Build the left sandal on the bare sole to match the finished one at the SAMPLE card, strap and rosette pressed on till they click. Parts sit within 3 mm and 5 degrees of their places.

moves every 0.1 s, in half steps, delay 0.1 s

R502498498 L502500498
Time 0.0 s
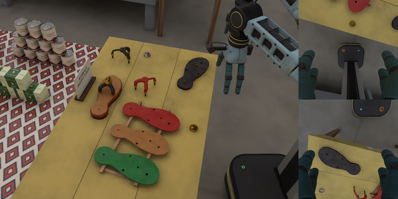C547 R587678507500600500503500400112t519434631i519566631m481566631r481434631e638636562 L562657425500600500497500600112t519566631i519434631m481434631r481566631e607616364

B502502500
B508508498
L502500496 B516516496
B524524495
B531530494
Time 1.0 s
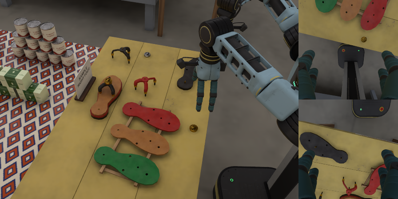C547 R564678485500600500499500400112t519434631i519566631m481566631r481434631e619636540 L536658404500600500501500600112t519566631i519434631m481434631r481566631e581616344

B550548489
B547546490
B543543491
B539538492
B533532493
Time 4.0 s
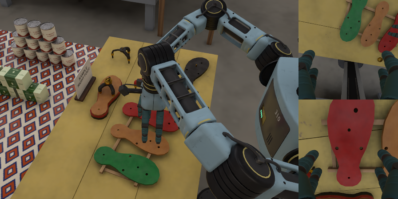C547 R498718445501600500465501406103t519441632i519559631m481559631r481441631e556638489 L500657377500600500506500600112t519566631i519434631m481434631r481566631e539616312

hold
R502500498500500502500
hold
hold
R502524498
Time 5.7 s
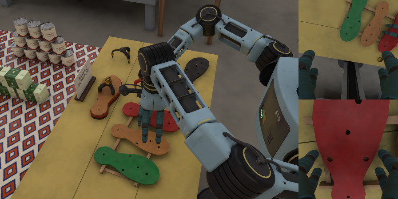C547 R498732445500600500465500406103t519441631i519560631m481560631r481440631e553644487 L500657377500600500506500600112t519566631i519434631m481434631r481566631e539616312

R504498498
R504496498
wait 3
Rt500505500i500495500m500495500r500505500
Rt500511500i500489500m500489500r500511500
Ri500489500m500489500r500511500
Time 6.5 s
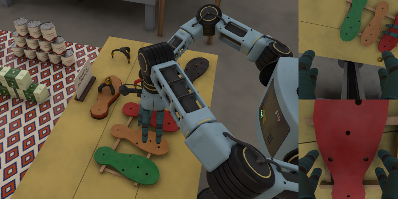C547 R498731445500600500465500406101t519441632i519559631m481559631r481441631e553644488 L500657377500600500506500600112t519566631i519434631m481434631r481566631e539616312

Rt500510500i500489500m500489500r500511500
Rt500497500i500502500m500489500r500511500
Rt500497500m500489500r500511500
Rm500489500r500511500
Rt500505500i500492501m500496500r500503500
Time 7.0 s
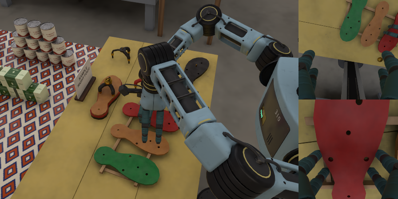C547 R498731445500600500465500406091t519447631i519554631m481543632r481457632e553644488 L500657377500600500506500600112t519566631i519434631m481434631r481566631e539616312

Rt500514501i500479501m500485499r500515499
Rt500522500i500467499m500473496r500527496
Rt500522500i500466498m500470495r500531495
hold
Rr500529495
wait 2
R504486498
R504472498
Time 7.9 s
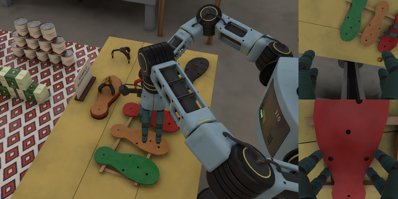C547 R498731445500600500465500406085t519450631i519551632m481541632r481460632e553644488 L500657377500600500506500600112t519566631i519434631m481434631r481566631e539616312

R504452502
R507438505
R509438509e517470510
R511450509e515476508
R509470507
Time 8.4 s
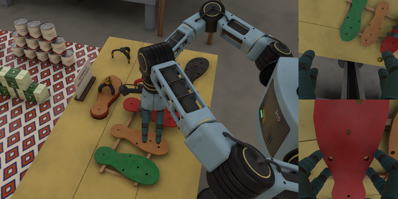C547 R499723445499600500465500406085t519450631i519551632m481541632r481460632e556640490 L500657377500600500506500600112t519566631i519434631m481434631r481566631e539616312

R504484502
hold
hold
hold
hold
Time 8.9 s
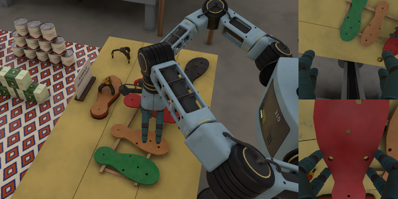C547 R500719446500600500465500406085t519450631i519551632m481541632r481460632e557638490 L500657377500600500506500600112t519566631i519434631m481434631r481566631e539616312

R511474507
R524450518
R551432545
R580432570
R605444593
R615460600
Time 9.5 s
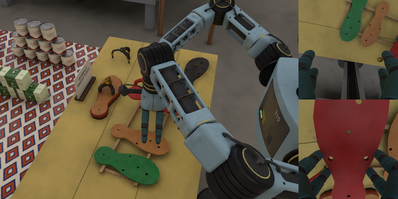C547 R506710452499600500465500406085t519450631i519551632m481541632r481460632e566636497 L500658377500600500506500600112t519566631i519434631m481434631r481566631e539616312

R611478597
R598494586
R573510563502500496500
R551522541
R528520521
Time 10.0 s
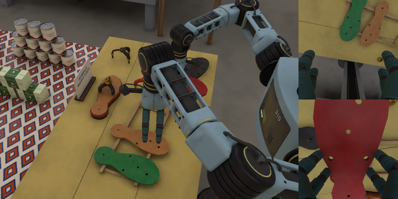C547 R526706472499600499465499406085t519450631i519551632m481541632r481460632e594647510 L500657377500600500506500600112t519566631i519434631m481434631r481566631e539616312

hold
hold
hold
hold
R514510519500486500500
R525522542500468500500
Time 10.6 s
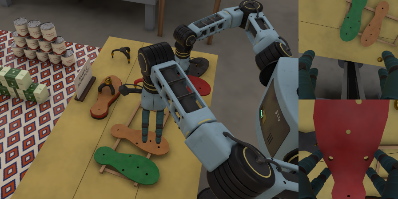C547 R530708474500600500465500406085t519450631i519551632m481541632r481460632e598650510 L500657377500600500506500600112t519566631i519434631m481434631r481566631e539616312

R539526566500442500500
R545522580500422500500
R547518581502410500500
R547516579502404500500
R545514578502404500500
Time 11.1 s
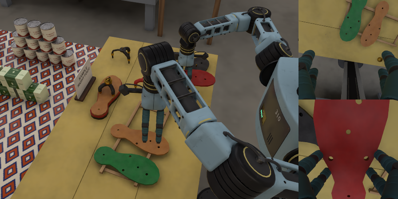C547 R536713487500600499504499400085t519450631i519551632m481541632r481460632e610658510 L500657377500600500506500600112t519566631i519434631m481434631r481566631e539616313

R544514576502402500500
R545514580502402500500e551526484
R547520583502404500500
R547532583502414500500
R545546578502428500500
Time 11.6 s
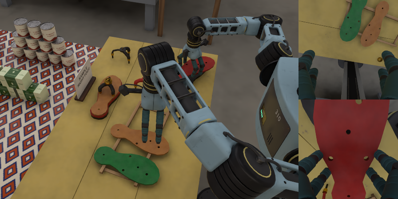C547 R545717504500600500568500427085t519450631i519551632m481541632r481460632e622664507 L500657377500600500506500600112t519566631i519434631m481434631r481566631e539616312

R532552555502452500500
R519550530e510508495
R509536509e502506498
hold
hold
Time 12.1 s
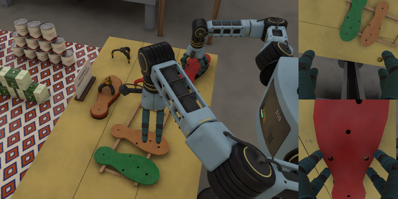C547 R551727515500600500588499453085t519450631i519551632m481541632r481460632e627665505 L500657377500600500506500600112t519566631i519434631m481434631r481566631e539616312

hold
hold
R498498500
R496500500
R496502500
hold
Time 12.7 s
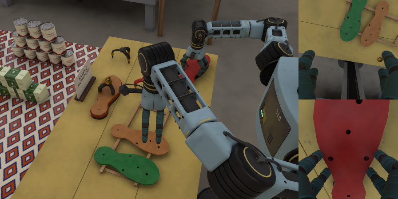C547 R550728515500600500588500453085t519450631i519551632m481541632r481460632e626665505 L500657377500600500506500600112t519566631i519434631m481434631r481566631e539616312

R502502498
R502504498
R502508498
R502512498
R502514498
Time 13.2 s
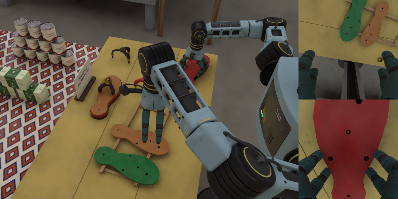C547 R550729515500600500588500453085t519450631i519551632m481541632r481460632e626665506 L500657377500600500506500600112t519566631i519434631m481434631r481566631e539616312

R502516498
R502512498
hold
hold
hold
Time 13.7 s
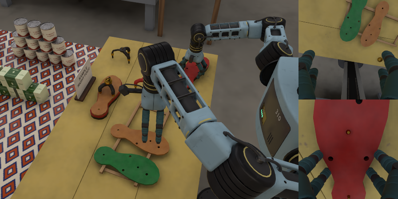C547 R550732515500600500588500453085t519450631i519551632m481541632r481460632e625665506 L500657377500600500506500600112t519566631i519434631m481434631r481566631e539616312

Rt500516500i500475500m500477497r500522497
Rt500505501i500491501m500492500r500507500
Rt500499500i500501500m500501500r500499500
Rt500497500i500503500m500503500r500497500
Rt500495500i500505500m500505500r500495500
Rt500490500i500510500m500517499r500482499
Rt500493500i500508500r500484500
Rt500498500i500502500m500511500r500488500
R502496498i500497500m500504500
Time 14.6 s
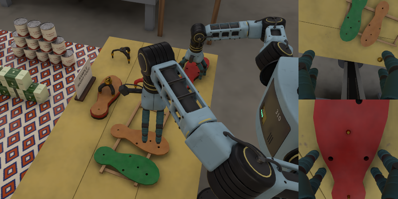C547 R550732515500600500588500453105t519440631i519561631m481554631r481446632e625665506 L500657377500600500506500600112t519566631i519434631m481434631r481566631e539616312

R502484498r500499500
R502468498
R502460498
R502462498
R502474498
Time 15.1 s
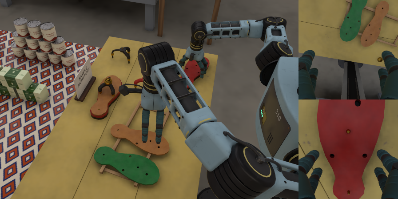C547 R550728515500600500588500453100t519442631i519558632m481558631r481442632e626664506 L500657377500600500506500600112t519566631i519434631m481434631r481566631e539616312

hold
hold
hold
R493488487500496500500t500505500i500495500m500495500r500504500 L500490486
R481478470500492500500t500502500i500498500m500498500r500501500e483502506 L501484472
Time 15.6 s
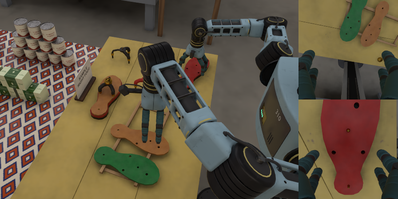C547 R550725515500600500588500453100t519442631i519558632m481558631r481442632e626664506 L500657377500600500506500600112t519566631i519434631m481434631r481566631e539616312

R462472442500482500500t500508501i500488502m500487502r500512502 L498482444
R445474415500472500500t500504499i500497499m500496499r500503499 L498486422
R428478393500458500500m500497499 L497494412
R417480378500448500500t500502499i500500498m500499498r500500498 L497502414
R412484371500438500500t500502500i500498499m500498499r500503499 L497512432
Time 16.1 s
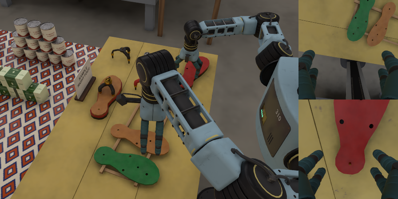C547 R540720501500600501595500470086t519449631i519551631m481551631r481448631e618661508 L499655365500600500506500600112t519566631i519434631m481434631r481566631e541616304

R409486369498432502500t500508501i500490501m500490501r500509501 L499516452
R409488367498426502500t500501500i500498500m500499500r500503500 L501514474
R411488367496422502500
R411488365496418500500
R409490365496418500500i500502500 L502500498
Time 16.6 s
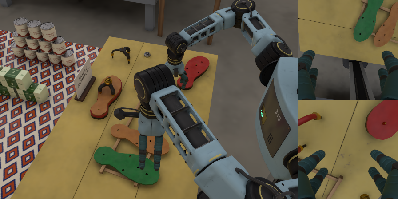C547 R521718474500600501598499520079t519452631i519547631m481547631r481452631e590648509 L499657357500600500506500600112t519566631i519434631m481434631r481566631e543619296

R409490363498418502500m500501500r500499500
R409492363498420502500
R409492363498422502500
R409496365496426502500e385494400
R409498367496432502500e393500389
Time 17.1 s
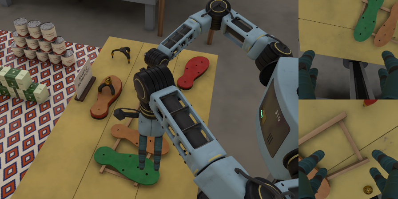C547 R502717447501600501572498570082t519451631i519549631m481549631r481451631e562642495 L499658357500600500506500600112t519566631i519434631m481434631r481566631e543619296

R412500371498440502500
R421504382498450502500
R433510399498460504500
R452516425498474504500
R466520449498484504500
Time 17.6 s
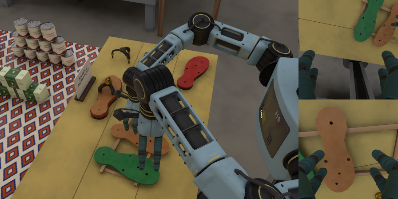C547 R485718422501600501540499592082t519451631i519549631m481549631r481451631e543643472 L499658357500600500506500600112t519566631i519434631m481434631r481566631e543619296

R483514472498492502500
hold
R500502496
hold
hold
hold
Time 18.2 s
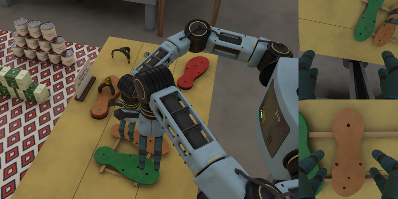C547 R482720417500600500536500593082t519451631i519549631m481549631r481451631e539646465 L499658357500600500506500600112t519566631i519434631m481434631r481566631e543619296

hold
hold
R500500502 L504498500
hold
hold
L504498500
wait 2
R500520502
R498542504
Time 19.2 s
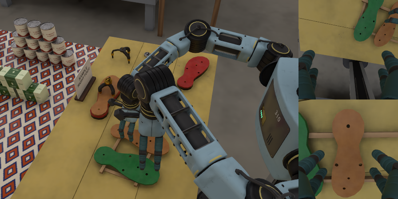C547 R482720417500600500536500593082t519451631i519549631m481549631r481451631e539646465 L499657357500600500506500600112t519566631i519434631m481434631r481566631e543619296

R498556502
R500552502
R502540502500498502500
R504528502
hold
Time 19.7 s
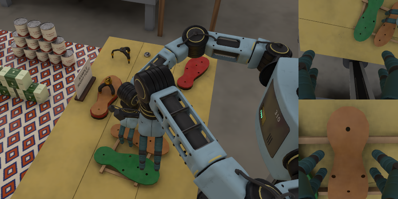C547 R481730418500600500535500594082t519451631i519549631m481549631r481451631e539651463 L499657357500600500506500600112t519566631i519434631m481434631r481566631e543619296

R502506500
hold
hold
hold
Rt500507500i500494500m500493500r500506500
Rt500513500i500488500m500487500r500512500
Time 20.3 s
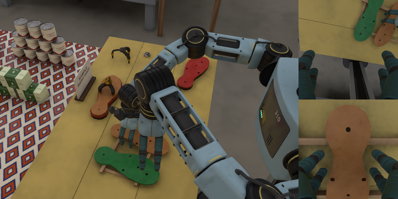C547 R481732418500600500535500594081t519451631i519549631m481549631r481451631e539652463 L499657357500600500506500600112t519566631i519434631m481434631r481566631e543619296

Rt500513500i500488500
Rt500512500i500488500m500488500r500512500
Rt500512500i500488500m500501500r500499500
Rt500503500i500492500m500499500r500501500
Rt500502499i500495499m500491499r500509499
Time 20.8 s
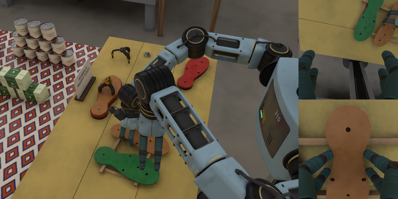C547 R481732418500600500535500594047t519469631i519533631m481542631r481458631e539652463 L499657357500600500506500600112t519566631i519434631m481434631r481566631e543619296

Rt500508498i500486497m500477497r500522497
Rt500517495i500475492m500467493r500532493
Rt500517496m500467493r500533494
Ri500476493r500532493
Rt500515496
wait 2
R504486500
R504472502
R504452504
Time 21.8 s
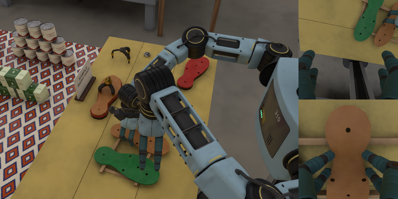C547 R481731418500600500535500594043t518471630i519530631m481539631r481460631e539652463 L499657357500600500506500600112t519566631i519434631m481434631r481566631e543619296

R507438507
R509438509
R509448509
R509468509
hold
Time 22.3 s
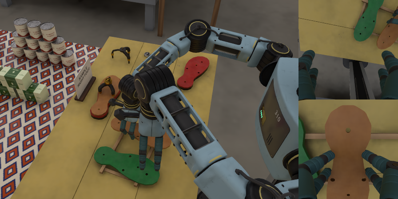C547 R482721419499600500535500594043t518471630i519530631m481539631r481460631e540647467 L499657357500600500506500600112t519566631i519434631m481434631r481566631e543619296

hold
hold
R518498520500494498500
R537498546500488498500
R561498580500476498500e543482578
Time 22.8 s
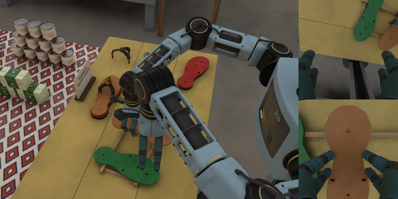C547 R484719421500600500533500594043t518471630i519530631m481539631r481460631e541646468 L499657357500600500506500600112t519566631i519434631m481434631r481566631e543619296

R578498604500464500500e563484600
R589498619500452500500
R596498628500442498500
R601498632500434496500
R603500632502430496500
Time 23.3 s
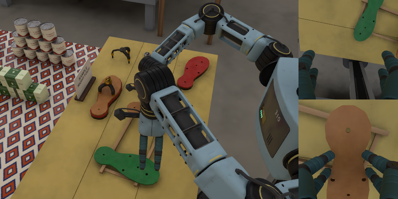C547 R500719443499600500504500600043t518471630i519530631m481539631r481460631e554643489 L499657357500600500506500600112t519566631i519434631m481434631r481566631e543619296

R603500632502426496500
R601500632502424496500
R601500634502424496500
R601502634502424498500
R603504632502428498500
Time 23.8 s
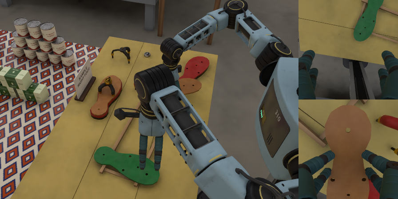C547 R520719471500600500453500588043t518471630i519530631m481539631r481460631e582648507 L499657357500600500506500600112t519566631i519434631m481434631r481566631e543619296

R603504632502430498500
R600506630502436496500
R598510628504444496500e623542487
R589516615504454498500e605538481
R577522596504466498500e580532479
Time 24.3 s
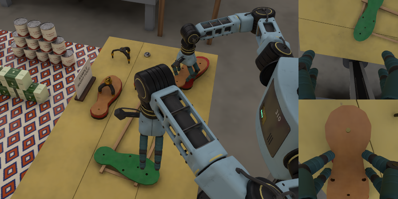C547 R540721499500600501418500557043t518471630i519530631m481539631r481460631e613657510 L499657357500600500506500600112t519566631i519434631m481434631r481566631e543619296

R551532565502478498500
R530538537
R514530515
hold
hold
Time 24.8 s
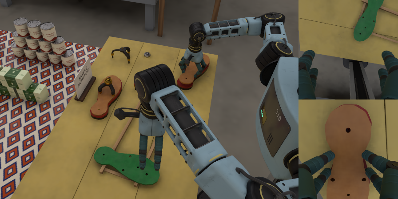C547 R548727510501600501411500546043t518471630i519530631m481539631r481460631e623661507 L499657357500600500506500600112t519566631i519434631m481434631r481566631e543619296

hold
R502498498502500500500
hold
hold
R498500498
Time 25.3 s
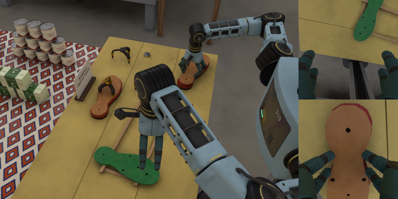C547 R548728510501600502412500547043t518471630i519530631m481539631r481460631e623661507 L499657357500600500506500600112t519566631i519434631m481434631r481566631e543619296

R496502496502500502500
hold
R498502498
R500502498
R502504498
